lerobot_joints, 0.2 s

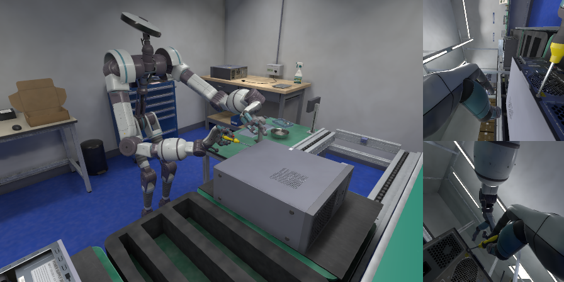R joints 39 10 -35 88 -126 -46 105, 814 -26 1011, 96 -24 12, -4 32 95, 7, tips 23 38 153, 25 75 155, 9 56 78. L joints 79 13 -37 64 -96 40 81, 1012 -58 1110, 83 -30 -48, 15 93 -32, 24, tips 21 -27 153, 22 -89 155, 9 -54 93. Torso joints 495. Base. Camera 1519 -888 1496, -63 66 -41, 72 69 -1
{"right_j1.pos": 39.0, "right_j2.pos": 9.6, "right_j3.pos": -35.2, "right_j4.pos": 87.9, "right_j5.pos": -126.1, "right_j6.pos": -45.9, "right_j7.pos": 105.1, "right_grip.pos": 6, "right_thumb_x.pos": 22.6, "right_thumb_y.pos": 37.7, "right_thumb_z.pos": 152.7, "right_index_x.pos": 24.9, "right_index_y.pos": 74.8, "right_index_z.pos": 154.6, "right_middle_x.pos": 9.1, "right_middle_y.pos": 56.1, "right_middle_z.pos": 78.5, "left_j1.pos": 79.1, "left_j2.pos": 12.7, "left_j3.pos": -37.0, "left_j4.pos": 64.4, "left_j5.pos": -96.0, "left_j6.pos": 40.0, "left_j7.pos": 81.4, "left_grip.pos": 20, "left_thumb_x.pos": 21.3, "left_thumb_y.pos": -27.3, "left_thumb_z.pos": 153.3, "left_index_x.pos": 22.0, "left_index_y.pos": -88.8, "left_index_z.pos": 154.7, "left_middle_x.pos": 8.7, "left_middle_y.pos": -54.4, "left_middle_z.pos": 92.9, "t1.pos": 495.0, "forward.pos": 0.0, "left.pos": 0.0, "turn_left.pos": 0.0}

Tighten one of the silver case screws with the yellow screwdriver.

{"right_j1.pos": 40.5, "right_j2.pos": 3.8, "right_j3.pos": -36.1, "right_j4.pos": 85.1, "right_j5.pos": -113.9, "right_j6.pos": -59.6, "right_j7.pos": 112.5, "right_grip.pos": 0, "right_thumb_x.pos": 27.0, "right_thumb_y.pos": 60.0, "right_thumb_z.pos": 145.6, "right_index_x.pos": 27.8, "right_index_y.pos": 53.8, "right_index_z.pos": 146.7, "right_middle_x.pos": 9.1, "right_middle_y.pos": 56.1, "right_middle_z.pos": 78.8, "left_j1.pos": 79.2, "left_j2.pos": 12.6, "left_j3.pos": -37.0, "left_j4.pos": 64.2, "left_j5.pos": -95.9, "left_j6.pos": 40.0, "left_j7.pos": 81.3, "left_grip.pos": 20, "left_thumb_x.pos": 21.5, "left_thumb_y.pos": -27.6, "left_thumb_z.pos": 153.4, "left_index_x.pos": 21.8, "left_index_y.pos": -88.7, "left_index_z.pos": 154.7, "left_middle_x.pos": 8.6, "left_middle_y.pos": -54.0, "left_middle_z.pos": 92.7, "t1.pos": 494.7, "forward.pos": 0.0, "left.pos": 0.0, "turn_left.pos": 0.0}
